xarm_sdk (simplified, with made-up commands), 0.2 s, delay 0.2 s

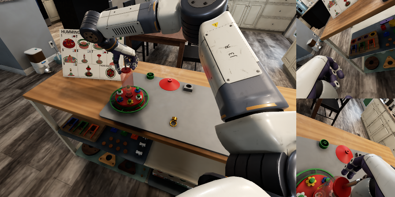R 632 -256 213, 0 0 -100, 10 -99 0, 51, tips 15 14 124, 24 79 125, 6 80 125, -10 41 65, -21 39 58. L 450 341 76, 8 -4 -100, -90 42 -9, 23, tips 17 -20 106, 16 -73 108, 6 -44 74, -10 -40 66, -21 -39 59. Base. Head -33 44. Camera 119 -44 546, 61 -39 -69, -54 -84 0
right.set_servo_cartesian([631.8, -256.3, 213.2, -179.8, 0.1, 5.9])
right.set_gripper_position(448)
right.move_thumb(15.2, 14.0, 124.4)
right.move_index(24.2, 79.4, 125.1)
right.move_middle(6.4, 79.6, 124.7)
right.move_ring(-9.9, 41.4, 64.7)
right.move_little(-21.2, 39.0, 58.3)
left.set_servo_cartesian([449.5, 340.6, 76.5, -174.8, 0.0, -115.0])
left.set_gripper_position(205)
left.move_thumb(16.7, -20.2, 106.4)
left.move_index(16.5, -73.3, 107.7)
left.move_middle(6.4, -43.6, 73.8)
left.move_ring(-9.6, -39.8, 65.7)
left.move_little(-21.1, -39.2, 59.4)
base.move(0.0, 0.0, 0.0)
head.move(-32.8, 43.6)

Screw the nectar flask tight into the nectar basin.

right.set_servo_cartesian([632.6, -256.3, 213.1, -180.0, -0.1, 56.6])
right.set_gripper_position(452)
right.move_thumb(15.4, 13.7, 124.3)
right.move_index(24.3, 79.8, 125.1)
right.move_middle(6.3, 79.4, 124.7)
right.move_ring(-9.9, 40.3, 65.7)
right.move_little(-20.7, 39.0, 59.0)
left.set_servo_cartesian([449.8, 340.6, 76.0, -174.9, 0.0, -115.0])
left.set_gripper_position(206)
left.move_thumb(17.0, -20.2, 106.4)
left.move_index(16.4, -73.2, 107.6)
left.move_middle(6.4, -43.6, 73.9)
left.move_little(-21.0, -39.4, 59.1)
